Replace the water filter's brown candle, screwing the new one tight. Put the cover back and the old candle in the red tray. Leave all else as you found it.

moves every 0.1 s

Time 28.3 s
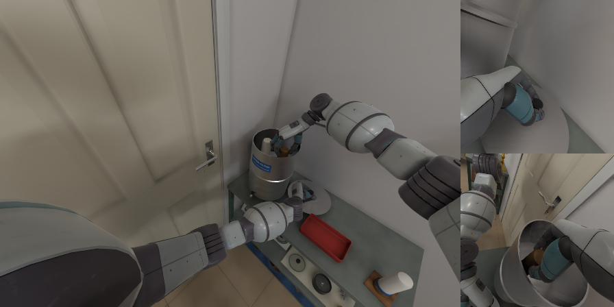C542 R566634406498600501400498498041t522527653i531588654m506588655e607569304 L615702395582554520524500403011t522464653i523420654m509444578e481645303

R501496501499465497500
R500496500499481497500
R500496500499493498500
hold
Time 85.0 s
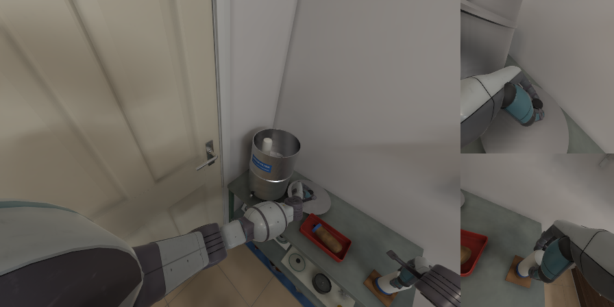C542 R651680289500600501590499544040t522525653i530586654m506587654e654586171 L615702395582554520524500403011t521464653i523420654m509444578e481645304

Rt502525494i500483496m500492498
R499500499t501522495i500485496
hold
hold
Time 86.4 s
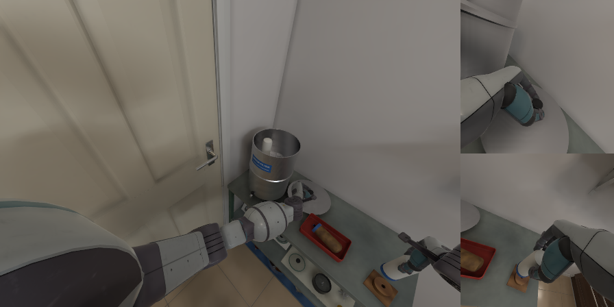C542 R645654297500600501584499554041t522525653i530586655m506587654e657579173 L616702395582554520524500403011t521464653i523420654m509444578e482645304

R472458540500485500500e502515529
R471459541500485500500
R471459540500484500500
R471459540500484500500
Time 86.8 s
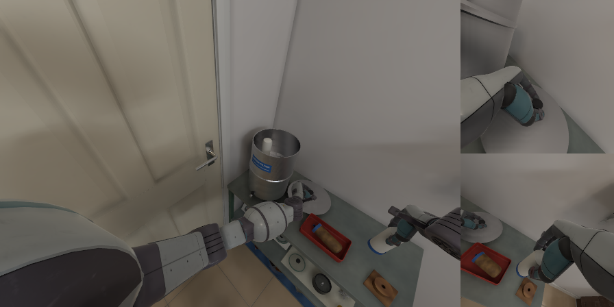C542 R633638312501600501571499570040t522525653i530586655m506587654e657586185 L615702395582554520524500403011t521464653i523420654m509444578e481645304

R471459540500485500500
R471459540500485501500
R471459540500485501500
R471459540500485500500e497504551
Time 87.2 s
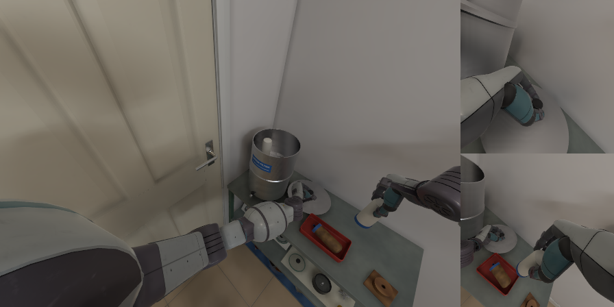C542 R622621329500600500554500584040t522525653i530586655m506587654e656592204 L615702395582554520524500403011t521464653i523420654m509444578e481645304

R471460539500485500500e496501553
R471459539500485500500e495498553
R470460539500485500500
R470459541501484500500
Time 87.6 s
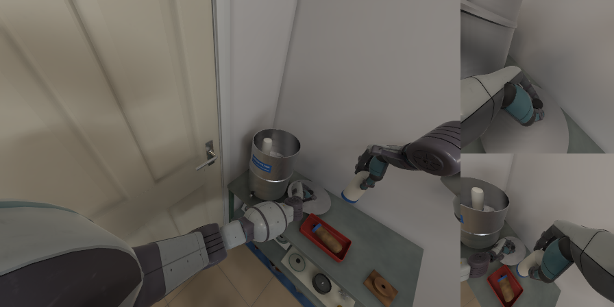C542 R611608342500600500538500592040t522525653i530586655m506587655e654591226 L615702395582554520524500403011t521464653i523420654m509444578e481645304

R470462542501483500500
R469466543500482500500
R467470545500481500500
R465477547500479500500
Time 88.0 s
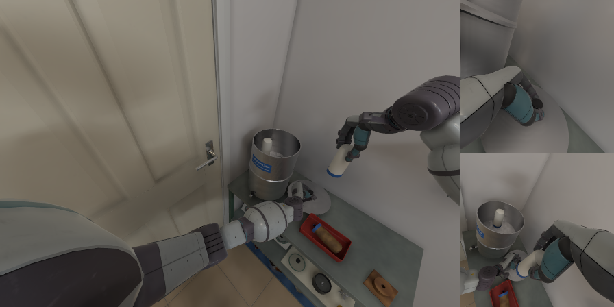C542 R599593360501600500515500599040t522525653i530586655m506587655e648588249 L615702395582554520524500403011t521464653i523420654m509444578e481645304

R464483549501477500500
R464491550501475500500
R464496551501474501500
R463499551501473501500
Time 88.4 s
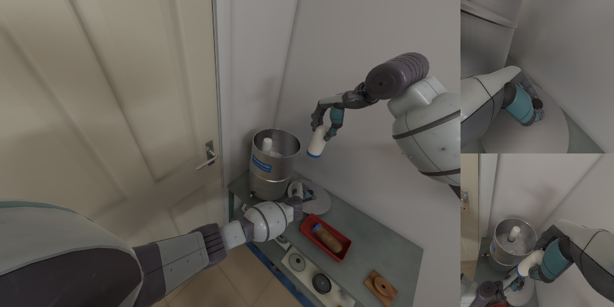C542 R585587380501600500482500598040t522525653i530586655m506587655e638585269 L615702395582554520524500403011t521464653i523420654m509444578e481645304

R463501551501473500500
R464505550501473500500
R467512546501473500500
R479531531500476500500
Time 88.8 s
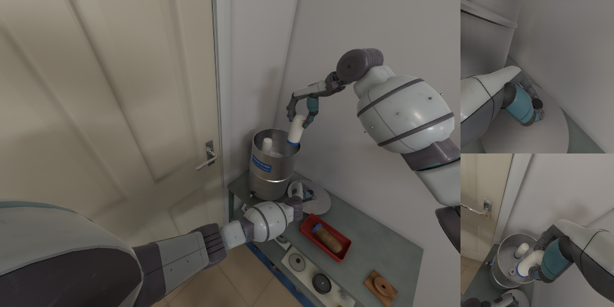C542 R570588400500600500446500584040t522525653i530586655m506587655e624581288 L615702395582554520524500403011t521464653i523420654m509444578e481645304

R491549514501480500500
R501551503501486500500e494520496
R502539499501490500500e497516495
R501519499e499507497
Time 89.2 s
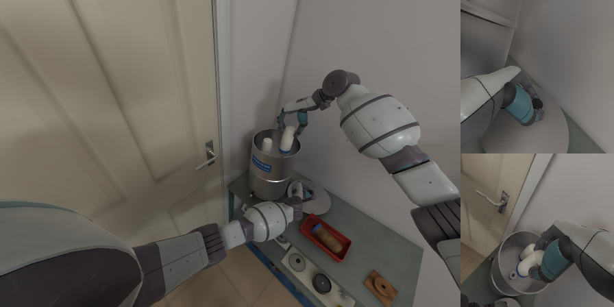C542 R566605406501600500426500568040t522525653i530586655m506587655e619587290 L615702395582554520524500403011t522464653i523420654m509444578e481645304

R499509499500498500500
hold
hold
hold
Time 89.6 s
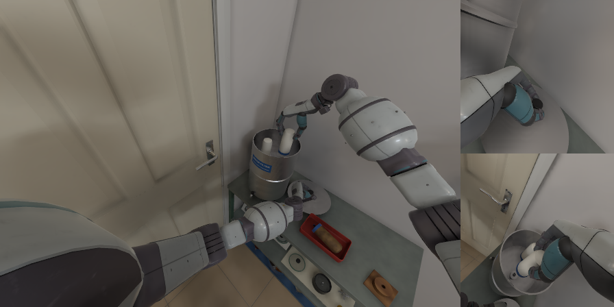C542 R566608406501600501424500565040t522525653i530586655m506587655e619588289 L616702395582554520524500403011t522464653i523420654m509444578e481645304

hold
R500500500m501488496
R501501501
hold
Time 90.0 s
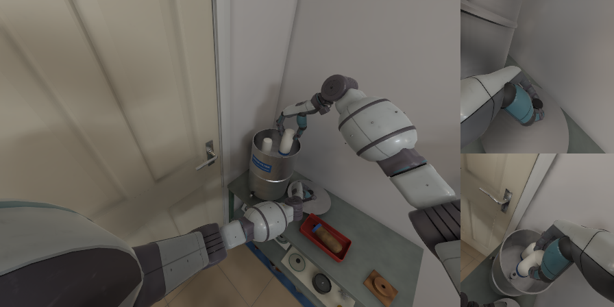C542 R566609406501600501424500565040t522525653i530586655m506587654e618588289 L615702395582554520524500403011t522464653i523420654m509444578e481645304

R501500501
hold
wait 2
R500506500500487500500
R500512499499474500500
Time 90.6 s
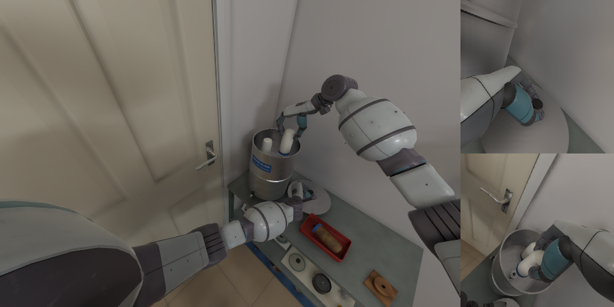C542 R566610406501600501421500561040t522525653i530586655m506587654e618588290 L615702396582554520524500403011t522464653i523420654m509444578e481645304

R499516499499467499500
R499515500499467499500
R499515500499467499500
R500514499499467499500
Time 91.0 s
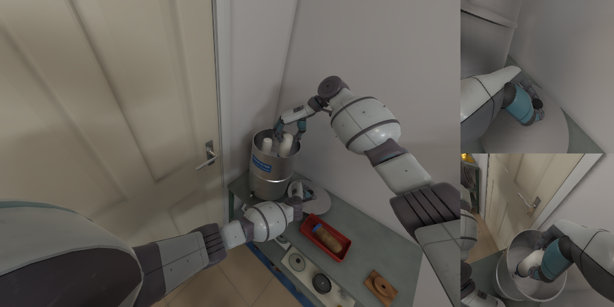C542 R566616406501600501402501519040t522525653i530586655m506587654e609584298 L615702395582554520524500403011t522464653i523420654m509444578e481645304

R500514499499467499500
R500515499499468498500
R500516499499469498500
R500517499499472498500
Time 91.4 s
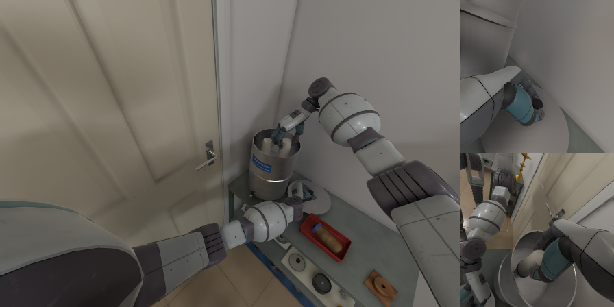C542 R566623406501600501403501475040t522525653i530586655m506587654e597577307 L615702395582554520524500403011t522464653i523420654m509444578e481645304

R500518499499481499500
R500517500
R502511500
R501504500500500499500
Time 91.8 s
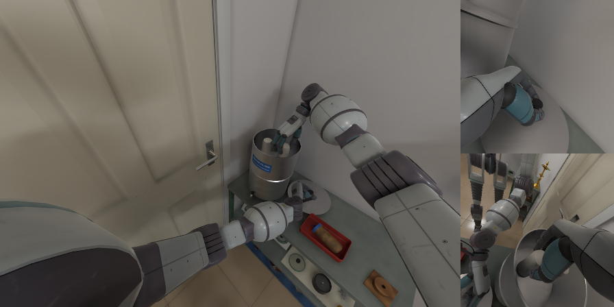C542 R566630405501600501409501459040t522525653i530586655m506587654e590575311 L615702395582554520524500403011t522464653i523420654m509444578e481645304

hold
hold
hold
hold
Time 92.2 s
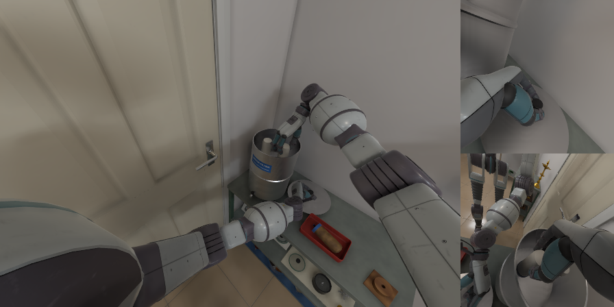C542 R566630406502600501409502459040t522525653i530586655m506587654e590575311 L615702395582554520524500403011t522464653i523420654m509444578e481645304

hold
R500501500
R500503500
R500505500
R500505500
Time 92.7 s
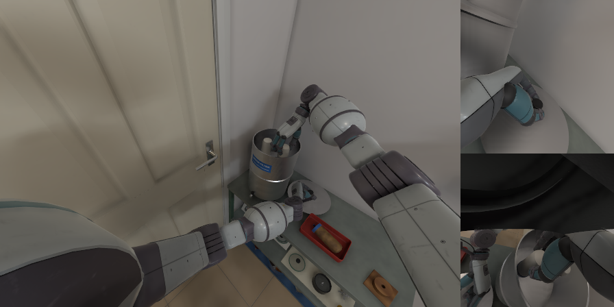C542 R566631406502600501409502459040t522525653i530586655m506587654e590576311 L615702395582554520524500403011t522464653i523420654m509444578e481645304

R500504500
R500504500
R500504500
R500505499
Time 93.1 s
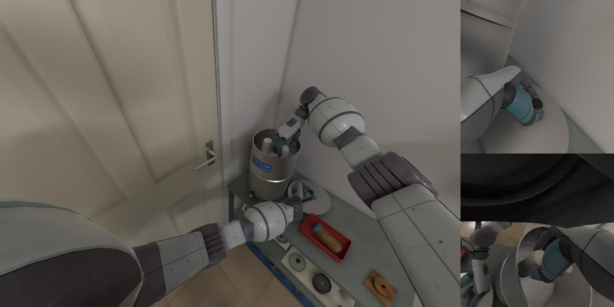C542 R566633406502600501409502459040t522525653i530586655m506587654e589576311 L615702395582554520524500403011t522464653i523420654m509444578e481645304

R501504499
R501504500
R499502500
hold
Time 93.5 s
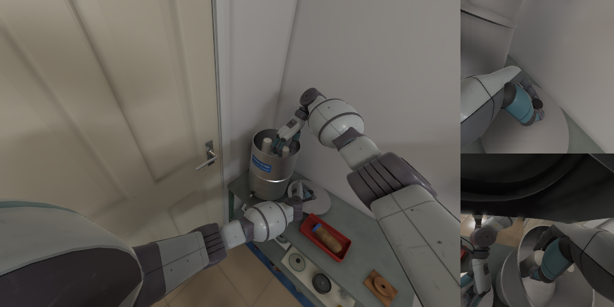C542 R566634406502600501409502459040t522524654i530585654m506586654e589577312 L615702395582554520524500403011t522464653i523420654m509444578e481645304

hold
R500497500
R499496500
hold
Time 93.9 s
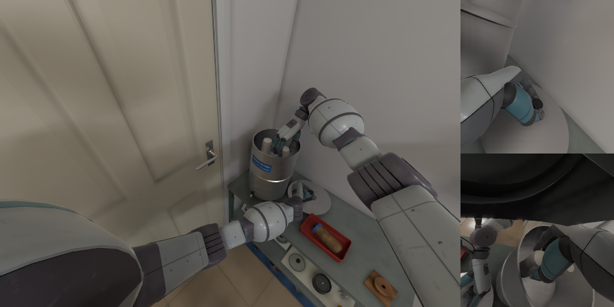C542 R566634405502600501409502459040t522524654i530585654m506586654e589577311 L615702395582554520523500403011t522464653i523420654m509444578e481645303

hold
hold
hold
R499496500501508500500
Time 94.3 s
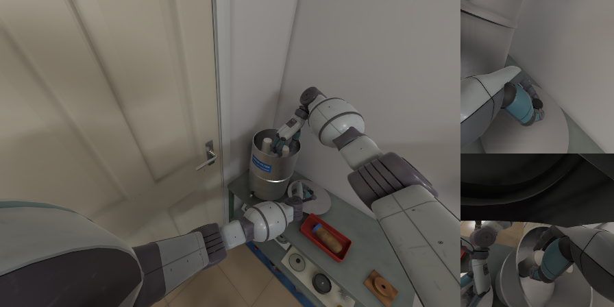C542 R566633406502600501409502459040t522524654i530585654m506586654e589576311 L616702395582554520524500403011t522464653i523420654m509444578e481645304

R499501500500517500500
R500503500500527500500
R499502501501536500500
R498501501501545501500
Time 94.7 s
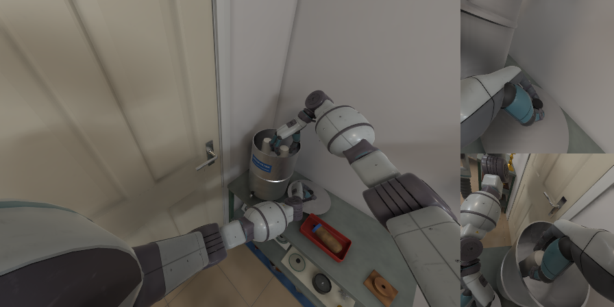C542 R566634406504600500400503492040t522524654i530585654m506586654e599585304 L615702395582554520524500403011t522464653i523420654m509444578e481645304

R498500501501551501500e539536458
R499500501502552502500e532536459
R498499502502550501500i499482495
R498499503502549501500
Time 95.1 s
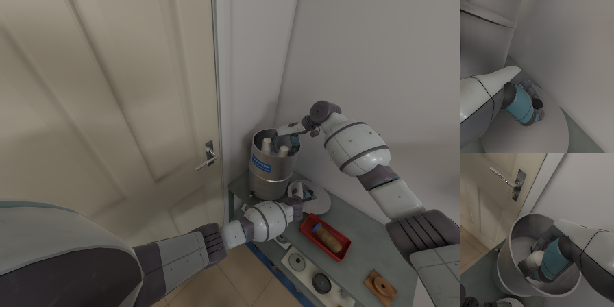C542 R565634407502600498424503564040t522524654i530584654m506585654e611599289 L615702395582554520523500403011t522464653i523420654m509444578e481645304

R498499503502548501500
R499499503502547501500e502521483
R499499503501547500500
R499499503501548500500
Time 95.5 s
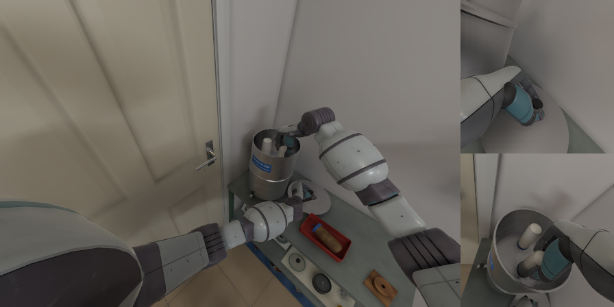C542 R565634407500600498471502596040t521524654i530584654m506586654e613607282 L615702395582554520523500403011t522464653i523420654m509444578e481645304

R500498503501551500500
R500498503501553499500
R500498503501554499500
R501498502501555499500
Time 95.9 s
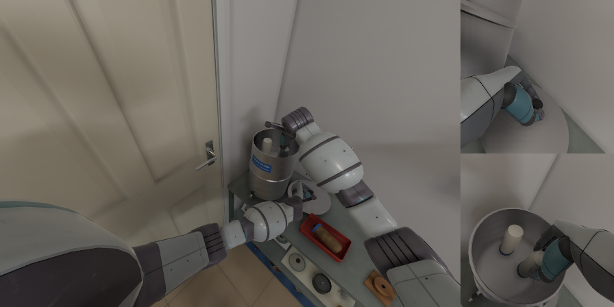C542 R566634408497600499550502587040t521524654i530584654m506586654e603613285 L615702395582554520524500403011t522464653i523420654m509444578e481645304

R501496502501555499500e455499528
R501494501500553498500e455492530
R501493501500546498500t504533491m501489496e459488528
R501492500500535498500
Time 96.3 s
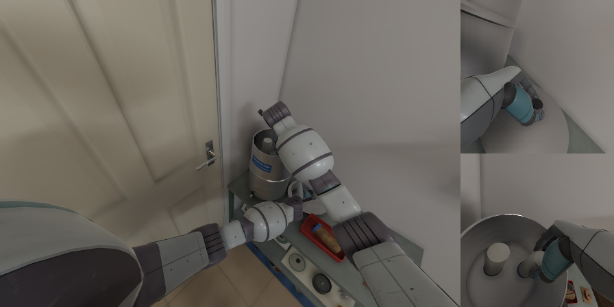C542 R567634408497600501591502541041t520524653i530584655m506586654e586612294 L615702395582554520524500403011t522464653i523420654m509444578e481645303

R500492500500519498500
R499492500500507499500t504533491i500481494m500490497
hold
hold
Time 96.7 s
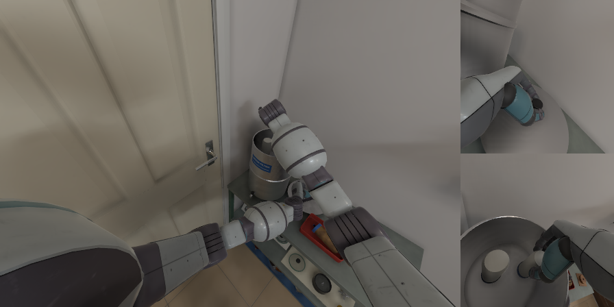C542 R567634408498600501597502525040t520524653i531584655m505587655e581611297 L615702395582554520524500403011t521464653i523420654m509444578e481645303

R498494499499499498500t502521496i499487497m501493498
R496495497t500505499i499497499m500498499
R496496497500498499500t500499500i500501500m501500500 L499500498
R497496497500495499500m500500499
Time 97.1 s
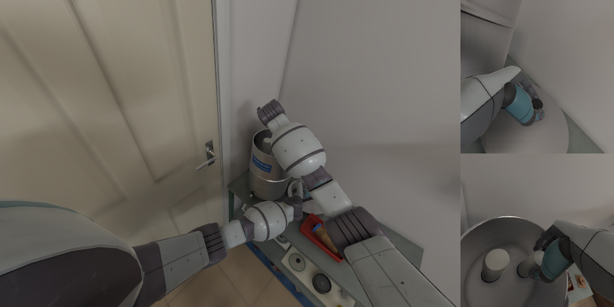C542 R566633408500600501596500527044t521524653i531587655m505589655e581611297 L615702396582554520524500403011t521464653i523420654m509444578e481645304

R498496497500483499500t500498500i500499500m500500499
R498497498499469500500i499499500
R499497498499455500500t500496500i499501500m500502500e545506476
R499497498499447500500t500495500i499507499m501506500
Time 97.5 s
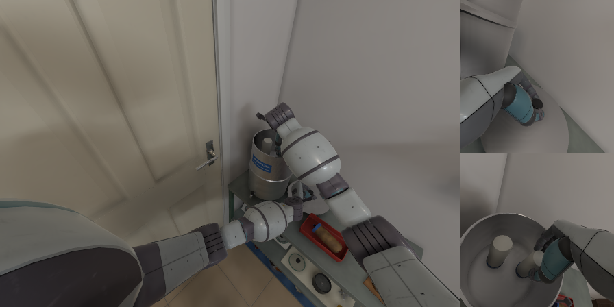C542 R566632408501600500574499567049t520521653i530590655m505591655e591612292 L615703395582554520524500403011t521464653i523420654m509444578e481645304

R499498498499443500500i499508499m501507500
R500499498499443501500t501499500m500504500e546494473
R501499499500445502500t501501500i500502500
R502498499500447502500i500499500
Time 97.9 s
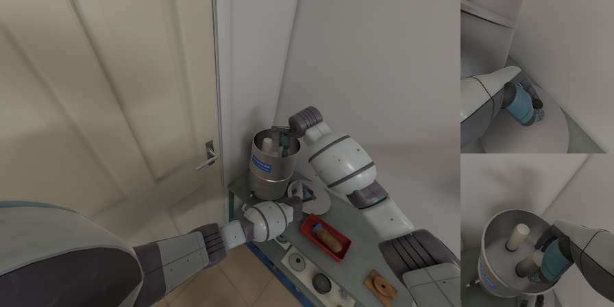C542 R566632407502600500506500600057t521519653i530597655m505597655e609610282 L615703395582554520524500403011t522464653i523420654m509444578e481645304

R502499499500449502500m500499500
R502499500500451501500
R502500500499453501500
R502500501499453501500e501477516
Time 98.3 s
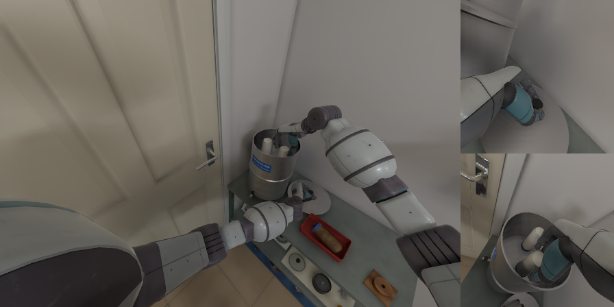C542 R566631407502600501449500586056t521520653i530596655m505596655e616603282 L615703395582554520524500403011t522464653i523420654m509444578e481645304

R502500501499452501500
R502500501499452501500
R501500500498451501500e478469536
R501501501498449500500
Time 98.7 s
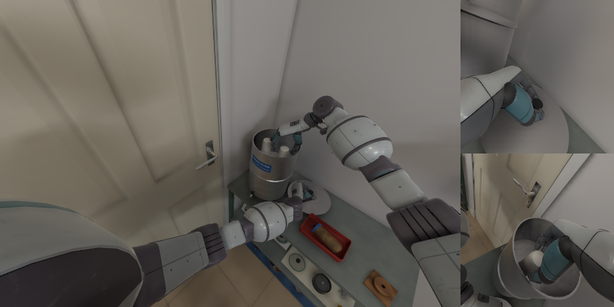C542 R566632406501600501404500528056t521520653i530596655m506596655e611593292 L615702395582554520524500403011t522464653i523420654m509444578e481645304

R502500501499447500500
R501501501499451500500
R501502501498458499500
R500502500498471498500
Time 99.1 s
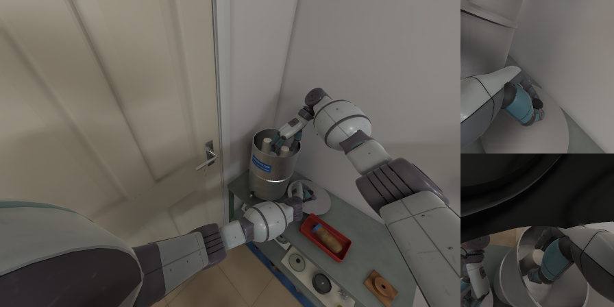C542 R567633407499600501406500465056t521520653i530596655m506596655e594578309 L615702395582554520524500403011t522464653i523420654m509444578e481645303

R500501500499486499500
R501501499499496499500
R502500499
hold
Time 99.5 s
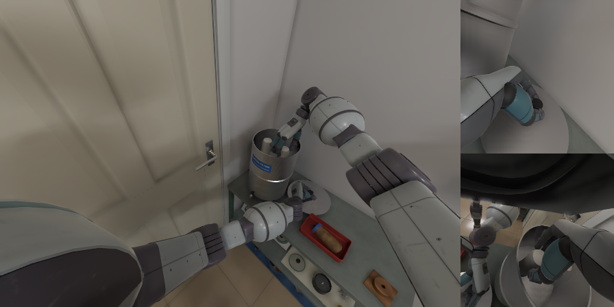C542 R567633407500600501409500459056t521520653i530596655m506596655e588574313 L615702395582554520524500403011t522464653i523420654m509444578e481645304

Rt500502500i500498500m500497500
R500501500t500505500i500495500m500494500
R500501500500501500500t500505500i500495500
R500502500t500505500i500495500m500494500
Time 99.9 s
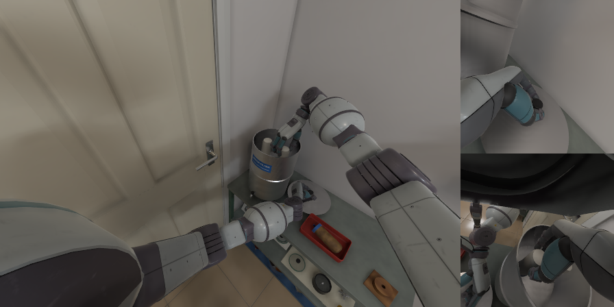C542 R567633407500600501409500459046t521524653i530591655m506590655e588574312 L615702395582554520524500403011t522464653i523420654m509444578e481645304

R500502500500501500500t500504500i500495500m500494500
R500501500500501500500t500499500i500499500m500499500
R501501500500504500500t501511498i500493499m500496499e508501496
R501502500500514500500t502523495i500486497m501493497
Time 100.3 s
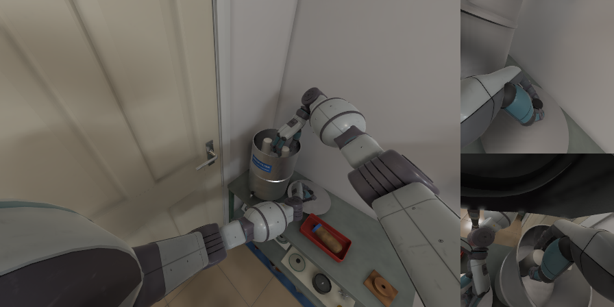C542 R567633406500600501408501461044t521524653i530589655m505588655e589575312 L615702395582554520524500403011t522464653i523420654m509444578e481645304

R501501500500526500500t503531491i500482495m501490496
R500501499501539501500t503529492i499481495
R499501499501548501500t503531492i499480495m500489497
R499501499502551501500e547537454
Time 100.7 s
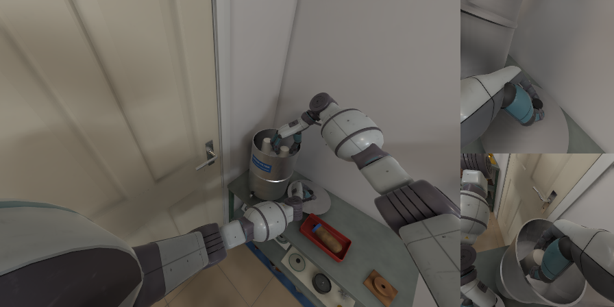C542 R566633407502600500402502517041t521527653i530588654m506587654e605587300 L615702395582554520523500403011t521464653i523420654m509444578e481645304

R498501499502550501500
R498501500502548502500e528530461
R498501500501547502500
R498501500501546501500
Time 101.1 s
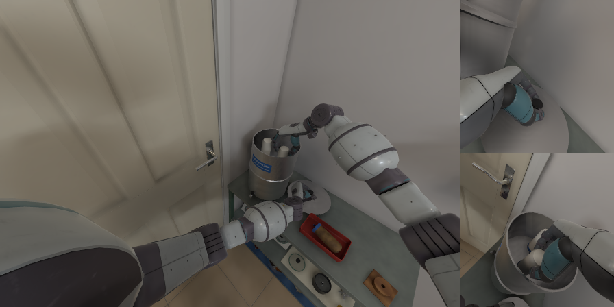C542 R566633407501600499433501574041t520527653i530588654m505588655e616597285 L615702395582554520523500403011t521464653i523420654m509444578e481645304

R498501500502545501500
R498501500502545501500
R498501500501546500500
R497501501501548500500
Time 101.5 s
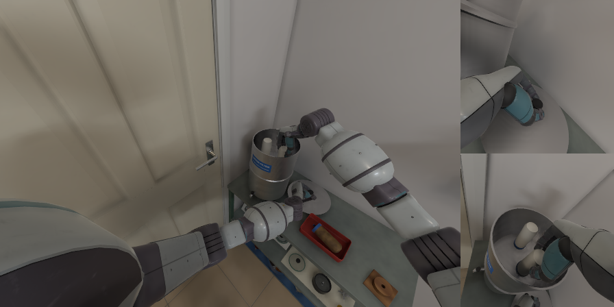C542 R566634407500600500482500598041t520527653i530589654m505588655e618603280 L615702395582554520523500403011t521464653i523420654m509444578e481645304

R497500501501550500500
R498500501501554500500
R498500502501557499500
R498500502501558499500t506530492m501488496
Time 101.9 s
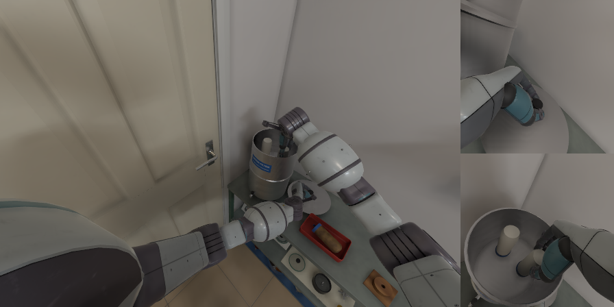C542 R566634407499600500561501580041t520527653i530589654m505588655e605609286 L615702395582554520524500403011t521464653i523420654m509444578e481645304

R498499502501557498500
R499499502500550498500e451494530
R498499501500540498500
R498499501500523499500
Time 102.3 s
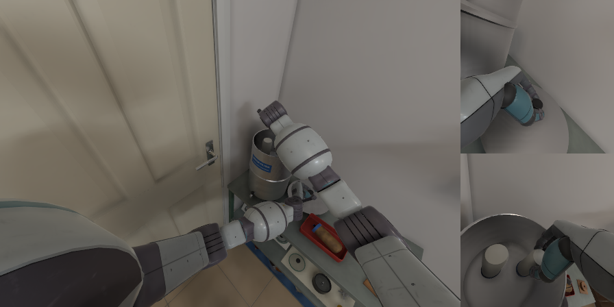C542 R567634407499600501594501533041t521527653i530589655m505588655e587609296 L615702395582554520524500403011t521464653i523420654m509444578e481645304

R498499501500509499500
hold
hold
R499499501t502515497i500489498m500494498
R500498501500499499500t499500500i500499500m500499500
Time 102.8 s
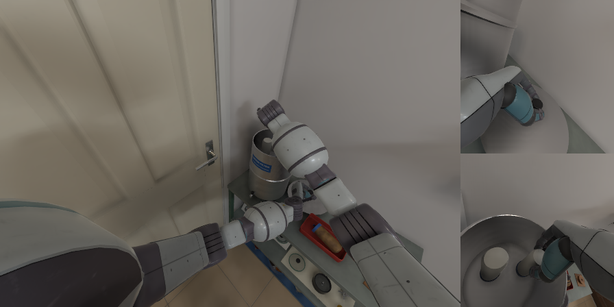C542 R566634407500600500597500525041t521527653i530589655m505588655e584608298 L615702395582554520524500403011t521464653i523420654m509444578e481645304

R500498501500498499500t500499500i500501500m500501500
R499498500500495500500
R499497500500483500500t500501500i500501500m500501500
R499496499500469500500t500500499i500501500m500501500e533503483
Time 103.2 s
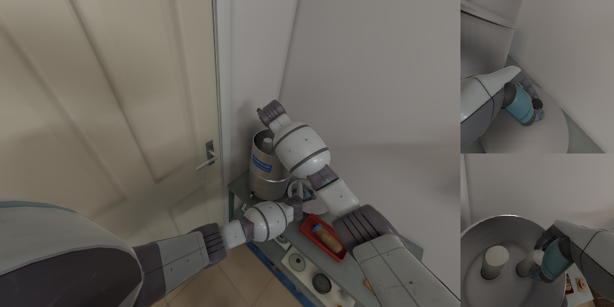C542 R567633407500600500595500530045t521525653i530591655m505590655e587609296 L616702395582554520524500403011t521464653i523420654m509444578e481645304

R500496499500456500500t500496500i500504500m500505500e546502475
R500497498500448500500t500494500i500506500m501507499e551500471
R500498498500443500500i500504500
R500499498500443501500t501498500m501502499
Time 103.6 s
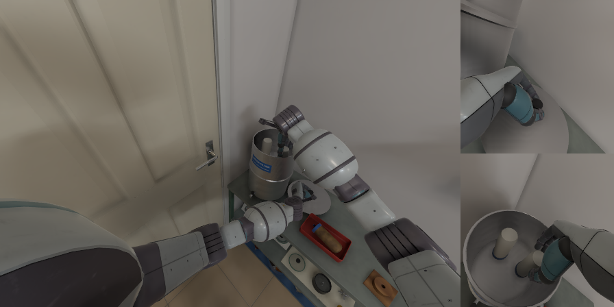C542 R566632407502600500551499586056t521520653i530596655m506597654e605608287 L615702395582554520524500403011t521464653i523420654m509444578e481645304

R501499499500445502500i500499500m500499500
R501499499500447502500
R501499499500450501500
R501499500499453501500
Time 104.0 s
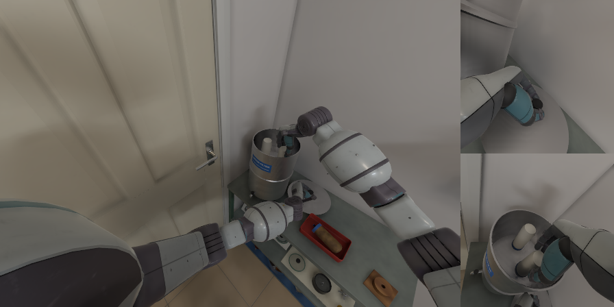C542 R566632406502600501480500598055t521520653i530596655m506596654e617604280 L615702395582554520524500403011t521464653i523420654m509444578e481645304

R501499500499454502500e507480508
R501500500499454502500e508469514
R502500500499455501500e505461520
R503500501499455501500
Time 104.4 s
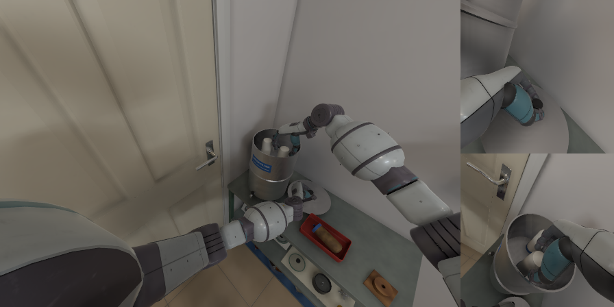C542 R566632406502600501425501567055t521520653i530595655m506596654e620592285 L615702395582554520524500403011t521464653i523420654m509444578e481645304

R502500501499454501500
R500501501499451501500
R500500502499448500500
R499500501498449499500
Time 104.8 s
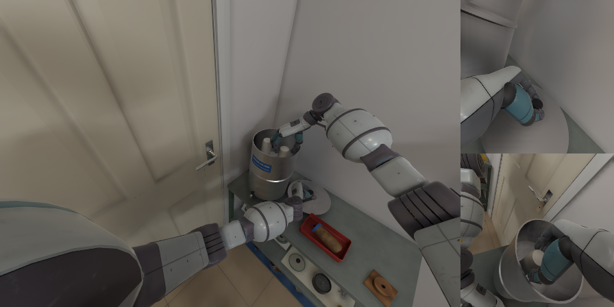C542 R567632407500600502400500506055t521520653i530595655m506596654e608583300 L615702395582554520524500403011t521464653i523420654m509444578e481645304

R499502501498456499500
R500502501498467499500
R500502500499482499500
R500500499
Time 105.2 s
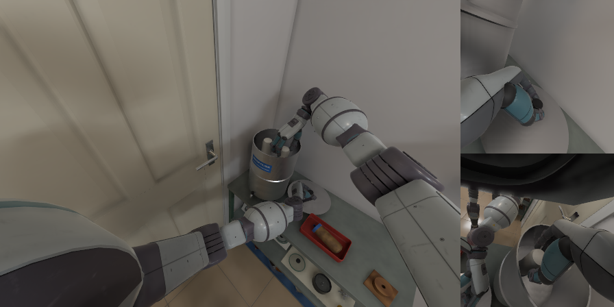C542 R567633407499600501409500460055t521520653i530595655m506596654e590573312 L616702395582554520524500403011t521464653i523420654m509444578e482645303

hold
hold
hold
hold
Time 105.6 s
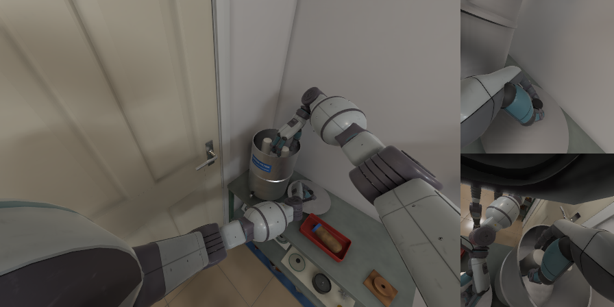C542 R567633407500600501409500459055t521520653i530595655m506596654e589573312 L615702395582554520524500403011t521464653i523420654m509444578e481645304

R499500500
R499500500
hold
hold
R500501500t500503500i500497500m500497500
